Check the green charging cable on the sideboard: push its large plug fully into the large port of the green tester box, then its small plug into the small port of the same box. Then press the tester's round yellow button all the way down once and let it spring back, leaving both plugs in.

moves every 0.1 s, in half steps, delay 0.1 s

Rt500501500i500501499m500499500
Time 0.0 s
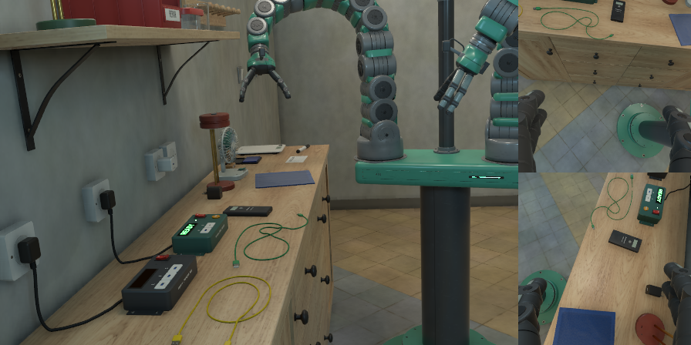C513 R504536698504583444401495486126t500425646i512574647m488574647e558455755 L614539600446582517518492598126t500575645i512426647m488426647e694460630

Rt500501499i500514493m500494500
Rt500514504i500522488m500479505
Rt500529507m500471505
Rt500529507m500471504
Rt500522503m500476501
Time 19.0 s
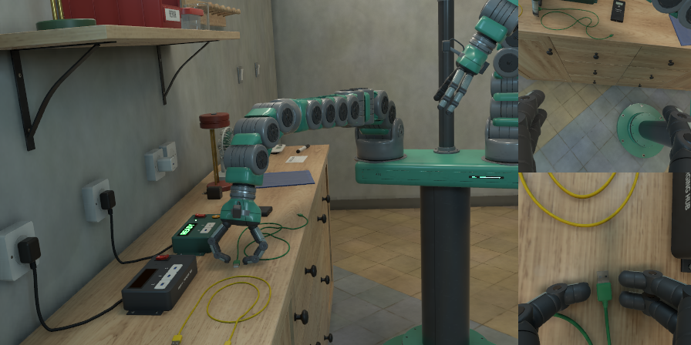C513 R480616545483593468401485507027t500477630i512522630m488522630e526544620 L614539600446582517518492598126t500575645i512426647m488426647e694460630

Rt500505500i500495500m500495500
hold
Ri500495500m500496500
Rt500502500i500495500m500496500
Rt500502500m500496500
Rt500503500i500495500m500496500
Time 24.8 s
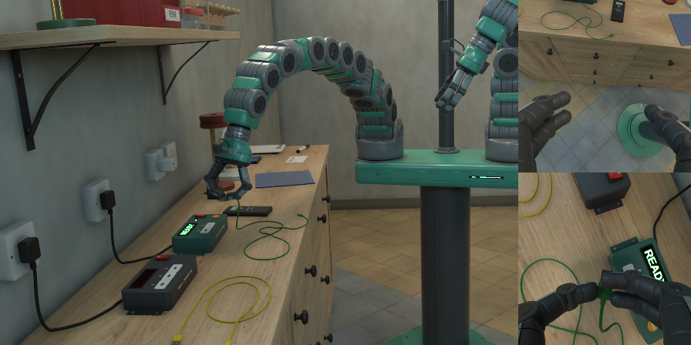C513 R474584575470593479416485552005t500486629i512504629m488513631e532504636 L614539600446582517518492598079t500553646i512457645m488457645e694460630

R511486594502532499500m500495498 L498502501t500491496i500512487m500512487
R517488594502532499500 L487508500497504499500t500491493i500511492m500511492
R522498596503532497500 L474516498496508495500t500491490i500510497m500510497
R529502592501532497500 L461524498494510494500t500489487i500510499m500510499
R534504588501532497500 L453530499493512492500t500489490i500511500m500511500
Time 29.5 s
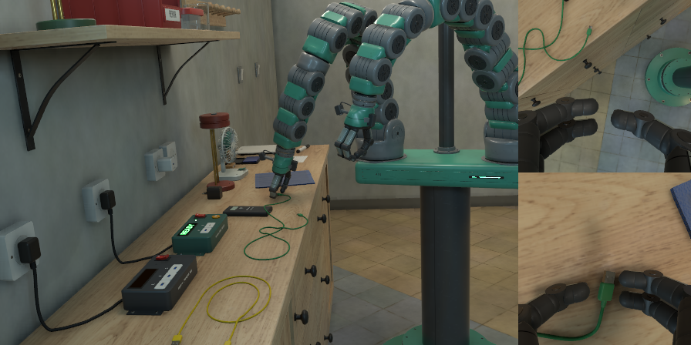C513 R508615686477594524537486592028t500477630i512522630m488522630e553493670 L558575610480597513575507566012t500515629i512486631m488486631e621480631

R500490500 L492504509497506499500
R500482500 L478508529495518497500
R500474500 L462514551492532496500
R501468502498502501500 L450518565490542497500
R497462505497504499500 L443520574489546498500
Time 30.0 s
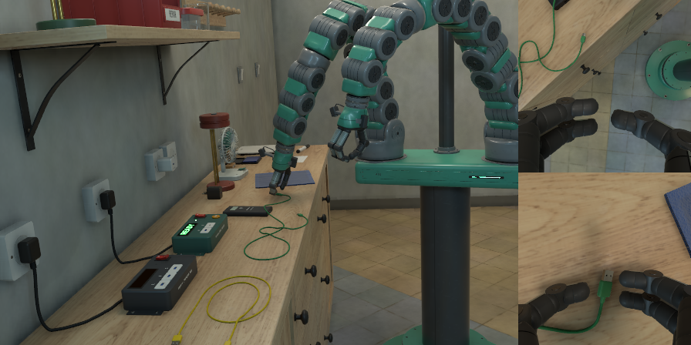C513 R508612686477594523536486592028t500477630i512522630m488522630e555491672 L554576616483598512583507556012t500515629i512486631m488486631e616481635

R494460508496508499500 L440520577489548498500
R490464514493514498500 L438522578489550498500
R487470519489518498500 L440522577490550497500
R484474522487522498500 L442522579490548497500
R483474525485526499500 L442522579490548497500
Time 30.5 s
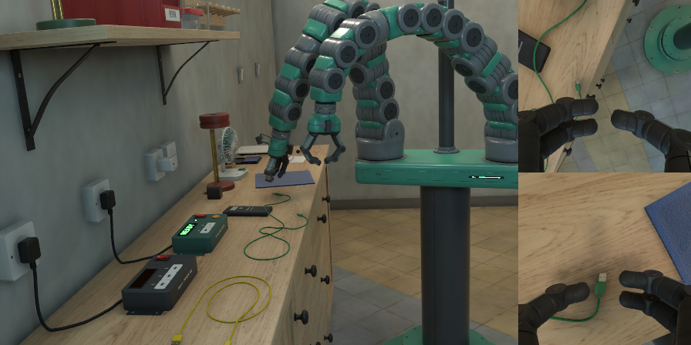C513 R506602689480596520545491589028t500477630i512522630m488522630e554482680 L539582636491599508599508514012t500515629i512486631m488486631e600487651

R484476527484528497500 L440524577492550496500
R484478527484526497500 L442524577492550496500
R481478525484526497500 L442520577493550498500
R481476525483526499500 L445526576495548497500
R481478525485526499500 L449528566495542497500
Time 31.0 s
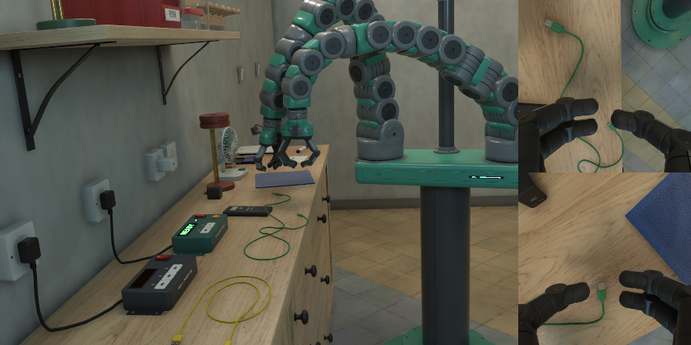C513 R502596696485598510565502576028t500477630i512522630m488522630e549476695 L524588657498600503595503468012t500515629i512486631m488486631e584498666

R482480523485524499500 L460540556495536497500
R485482518487520498500 L470546537497526499500
R490486514491514499500 L484550522500514500500
R494492508496508499500 L494548508
L499536503501502502500
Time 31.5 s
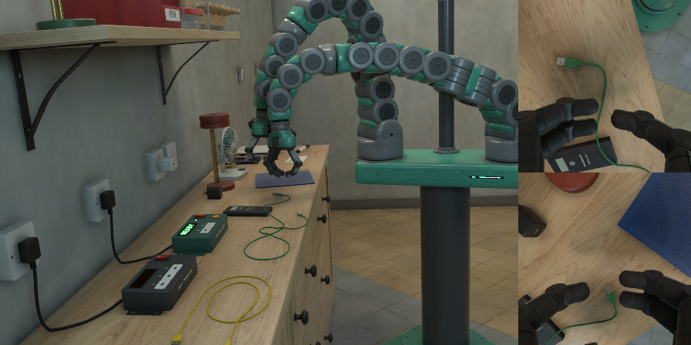C513 R498591701487599500579510561028t500477630i512522630m488522630e545472707 L514599670500600500582500442012t500515629i512486631m488486631e575512674

R500498500 L498522501
R500498500500500500500
R500500500 L500502500
hold
hold
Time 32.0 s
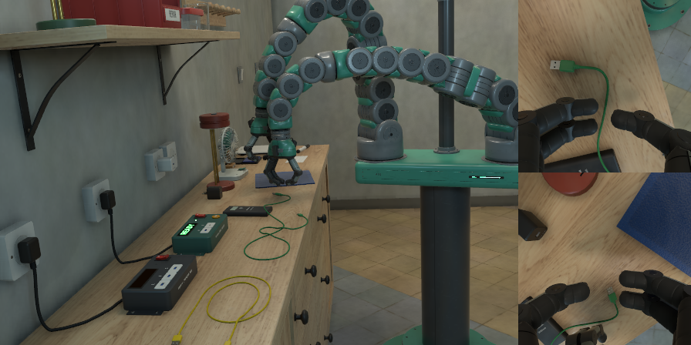C513 R497590701487599499580511559028t500477630i512522630m488522630e545471708 L514604670500600500581500441012t500515629i512486631m488486631e574515674

hold
hold
Rt500509507i500497505m500489504
Ri500509506
Ri500508506m500491504
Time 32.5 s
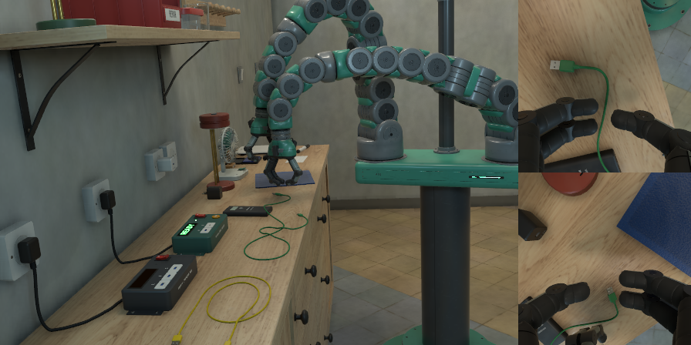C513 R498590701487599499580511559026t500478631i512522631m488521631e545471708 L514604670500600500581500442012t500515629i512486631m488486631e574515674

Rt500503503i500518505m500499505
Ri500522503m500503506
Ri500520502m500505506
Rt500499501i500516502m500506506
Ri500512502m500507505
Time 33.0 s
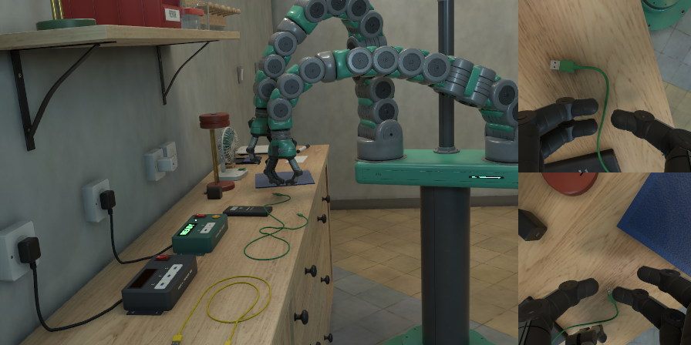C513 R498590701487599499580511559029t500485638i512545640m488516640e545471708 L514604670500600500581500442012t500515629i512486631m488486631e574515674

Rt500497503i500510502m500507505
Rt500492506i500509502m500504503
Ri500509501
Ri500509500
Rt500498501i500509500 L500502500
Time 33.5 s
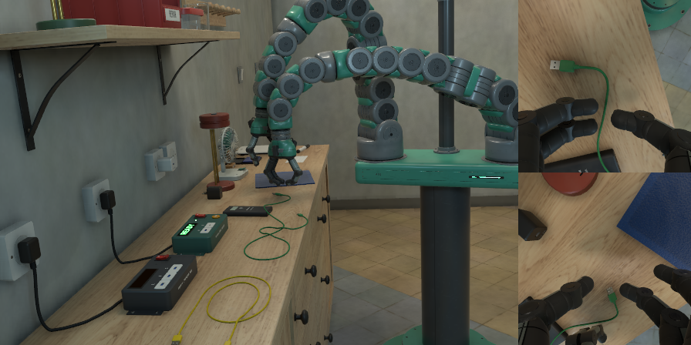C513 R498590701487599499580511560048t500478644i512562643m488524647e545471708 L514604670500600500581500442012t500515629i512486631m488486631e574515674

Ri500509500 L500512500500504500500
Ri500509500 L500526500499508498500
Ri500509499 L501538497499510498500
Ri500509498 L501544497500510500500
Ri500509497 L502536499
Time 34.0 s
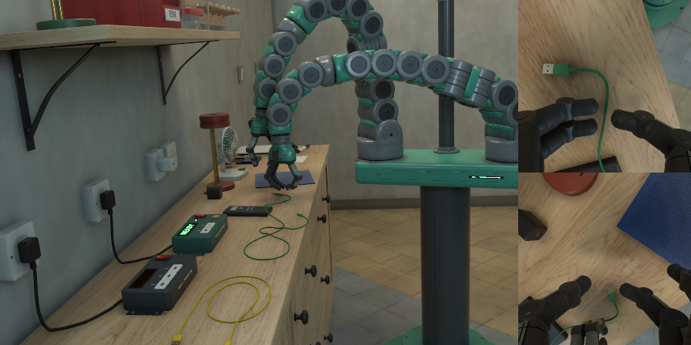C513 R498590701487599499580511559057t500476645i512576642m488524647e545471708 L514609670501600500578499438012t500515629i512486631m488486631e573518673

Ri500509497 L500524500500504500500
Ri500509497 L502512499
Ri500508496
Ri500508495
Ri500506496
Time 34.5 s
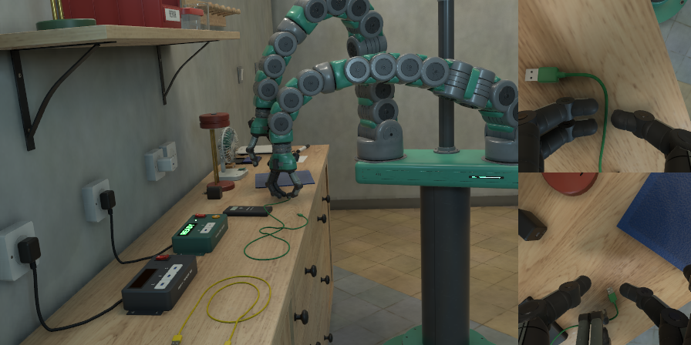C513 R498590701487599499580511560064t500476645i512590638m488524647e545471708 L514614670500600500576500435012t500515629i512486631m488486631e573521673

hold
L500506500
L500510500
L500512500
L500512500
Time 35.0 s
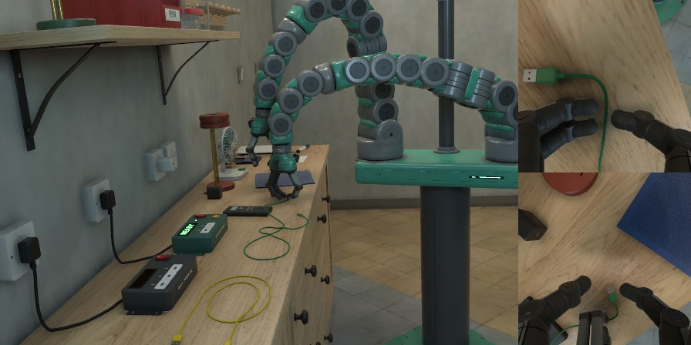C513 R498590701487599499580511560067t500476645i512596634m488524647e545471708 L514615670500600500576500435012t500515629i512486631m488486631e572522673

L500512500
L500512500
L500512500
L500500500
Lt500501501
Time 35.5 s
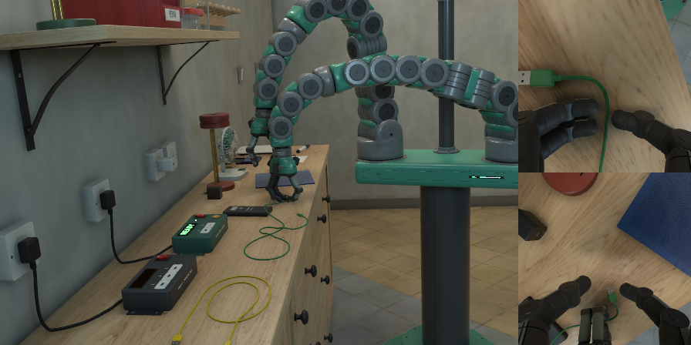C513 R498590701487599499580511559067t500476645i512596634m488524647e545471708 L514618670500600500576500435012t500515629i512486630m488486630e572523673

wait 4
Lt500498500i500502500m500501500
Lt500495500i500505500m500505500
L502502499
L500504500t500496500i500505500m500505500
L500504500t500496500i500505500m500505500
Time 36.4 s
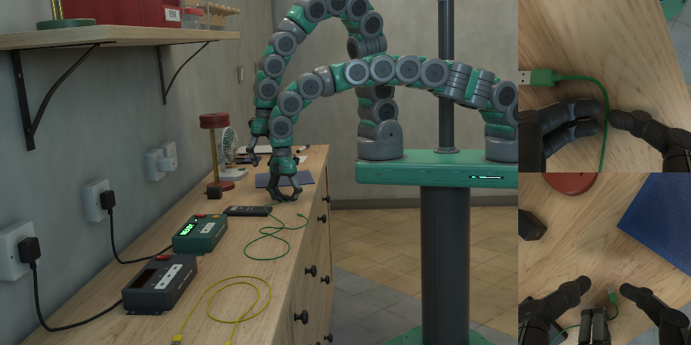C513 R498590701487599499580511560067t500476645i512596634m488524647e545471708 L514617670500600500576500435006t500512629i512489630m488489630e572523673

Li500505500m500505500
Lt500497500i500505500m500505500
L500504500t500496500i500505500m500505500
Li500505500m500505500
Lt500496500m500505500
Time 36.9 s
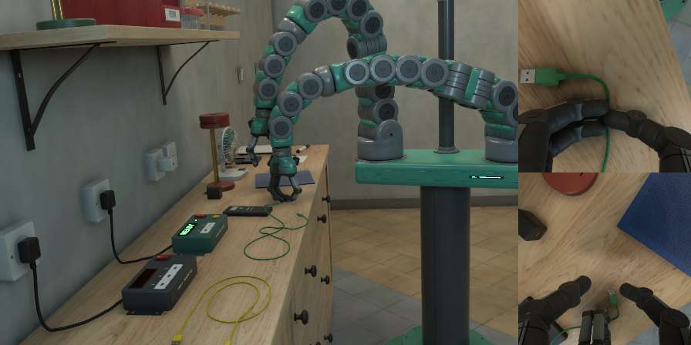C513 R498590701487599499580511560067t500476645i512596634m488524647e545471708 L514617670500600500576500435000t500508629i512495630m488495630e572523673

Lt500499499i500501499m500502499
Lt500497498i500502498m500503498
L500504500
Li500503499
hold
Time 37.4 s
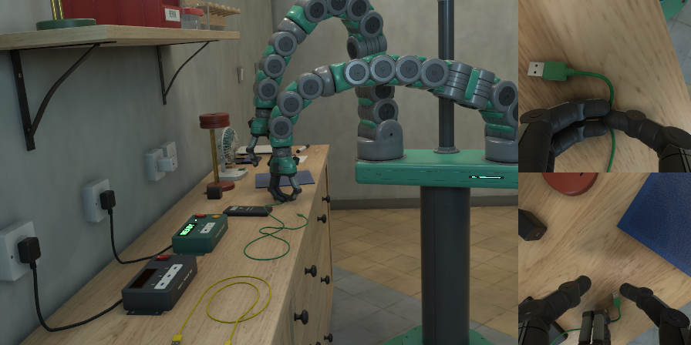C513 R498590701487599499580511560067t500476645i512596634m488524647e545471708 L514617670500600500576500435000t500508630i512497630m488496631e572523673

hold
hold
hold
hold
L500504500
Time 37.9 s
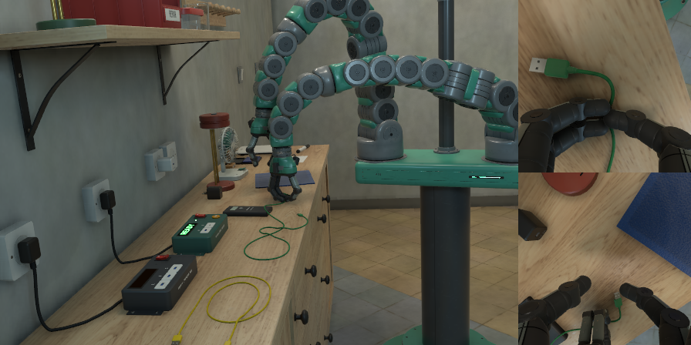C513 R498590701487599499580511560067t500476645i512596634m488524647e545471708 L514617670500600500576500435000t500508630i512497631m488497631e572523673

hold
hold
hold
hold
L500498500
L500492500500498500500
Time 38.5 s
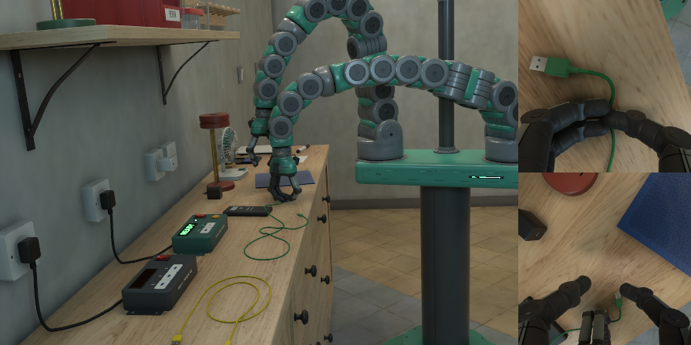C513 R498590701487599499580511560067t500476645i512596634m488524647e545471708 L514617670500600500576500435000t500508630i512497631m488497631e572523673

L500482500500494500500
L501470497500490500500
L501458496500482500500
L498448494500474500500
L497440491500466500500
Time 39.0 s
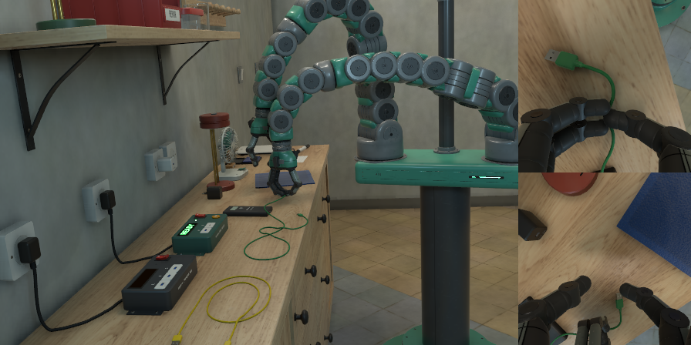C513 R498590701487599499580511560067t500476645i512596634m488524647e545471708 L514611669500600500581500441000t500508630i512497631m488497630e573519673

L496434489500458500500
L499436485500454500500
L500444481503450501500
L501456472504446501500
L504466467506442500500
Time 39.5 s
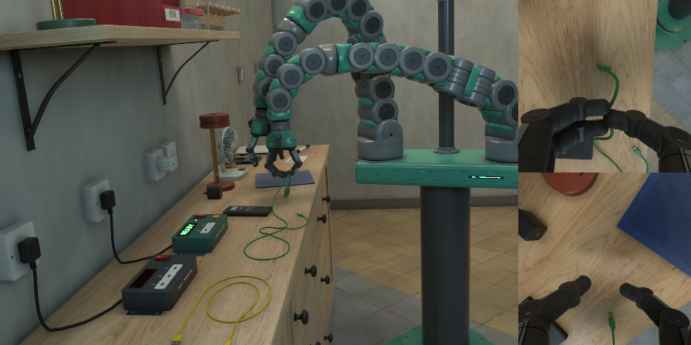C513 R498590701487599499580511560067t500476645i512596634m488524647e545471708 L514595666500600501597501476000t500508630i512497631m488497630e575510671

L505474465506440500500
L504476463506438500500
L505478460508436499500
R501500497 L505480460508436499500
R509502482499498498500 L504482461510438499500
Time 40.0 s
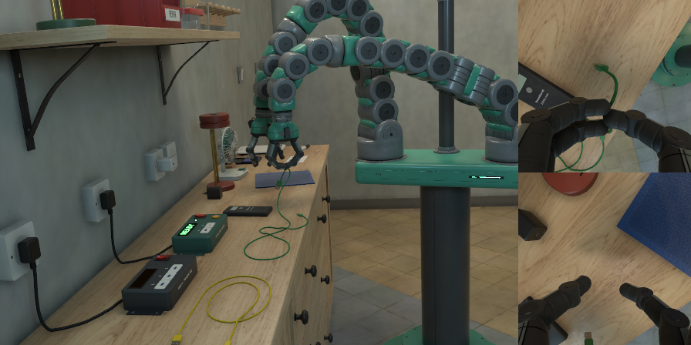C513 R498590701487599499580511559067t500476645i512596634m488524647e545471708 L515588656498600506595500532000t500508630i512497631m488497630e578506663

R517506463499496496500e509506465 L504482461509438497500
R524510441498494494500 L505482460509436497500
R531510428496490493500 L505484460509436497500
R531510424495488491500 L506486462509438497500
R529510423493488492500 L506488462509438497500
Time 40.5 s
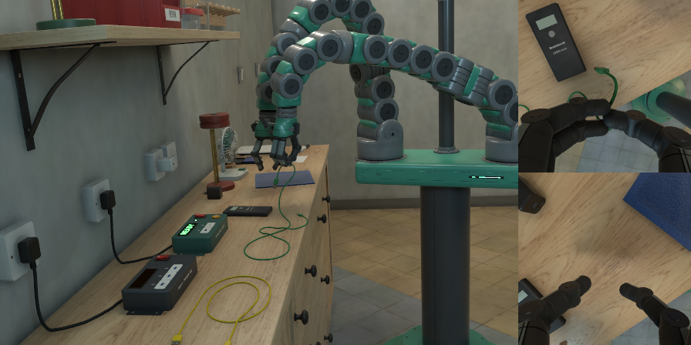C513 R502592690491600497577509563067t500476645i512596634m488524647e547473700 L516583646494599513561493579000t500508630i512497631m488497630e580505654

R524512422492486490500 L506490462511438496500
R522510421490482491500 L505492460513438494500
R517508420489480491500 L504492463513438494500e506516475
R510504418488478489500 L504492461513438494500e509516478
R504502418485476488500 L505494460513438495500e509516476
